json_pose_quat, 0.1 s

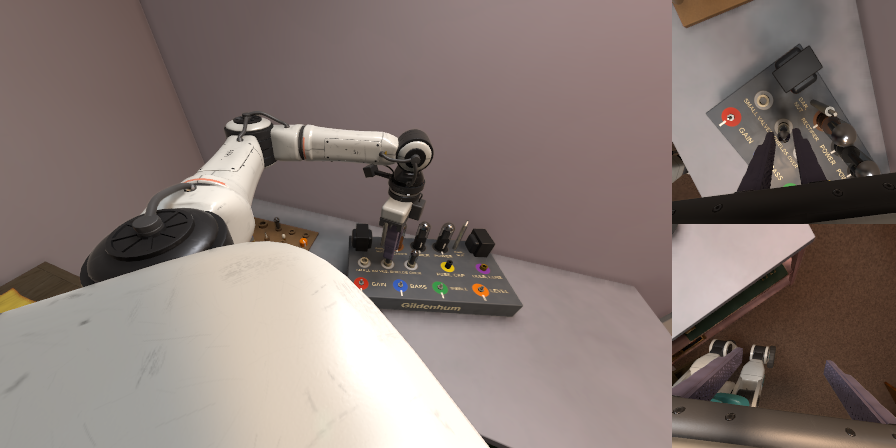R 330 -260 1093, 0 0 -100, 0 -100 0, 128. L 422 359 917, 0 0 -100, 85 52 0, 28. Base. Head 62 40. Camera 110 75 1335, 36 68 -64, 88 -47 0
{"right": {"position": [0.330, -0.260, 1.093], "rotation": [0.000, 1.000, 0.000, 0.000], "gripper": 0.128}, "left": {"position": [0.422, 0.359, 0.917], "rotation": [0.002, 0.489, 0.872, 0.001], "gripper": 0.028}, "base": [0.000, 0.000, 0.000], "head": [1.082, 0.697]}

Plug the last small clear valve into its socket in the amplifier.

{"right": {"position": [0.330, -0.260, 1.092]}, "left": {"position": [0.417, 0.367, 0.942], "rotation": [0.003, 0.487, 0.873, 0.001], "gripper": 0.033}}
